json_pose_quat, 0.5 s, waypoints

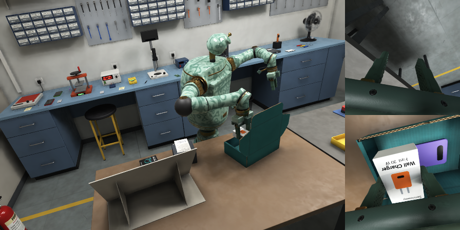R 405 -315 126, 7 -3 -100, 37 93 0, 59. L 394 310 151, 20 0 -98, -1 100 0, 51. Base. Camera 743 -1231 785, -59 66 -47, 79 60 -14
{"right": {"position": [0.405, -0.315, 0.126], "rotation": [0.036, 0.189, 0.981, -0.009], "gripper": 0.059}, "left": {"position": [0.394, 0.310, 0.151], "rotation": [0.102, -0.005, 0.995, 0.002], "gripper": 0.051}, "base": [0.000, 0.000, 0.000]}

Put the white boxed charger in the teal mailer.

{"right": {"position": [0.460, -0.232, 0.118], "rotation": [0.038, 0.200, 0.979, -0.007], "gripper": 0.056}, "left": {"rotation": [0.103, -0.005, 0.995, 0.001]}}
